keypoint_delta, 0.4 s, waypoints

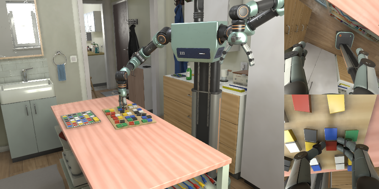R -156 538 1650, 0 100 0, -35 0 94, 28, tips 0 -24 145, 12 22 146, -12 21 147. L 460 172 1190, 0 100 0, -79 0 61, 126, tips 0 75 145, 12 -74 147, -12 -74 147. Base. Camera 564, -1 26 97, 100 4 0

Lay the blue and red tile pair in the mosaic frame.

R499494500495499515507499484t500509497i500494498m500492498 L500500500500500500500500500 B500500500
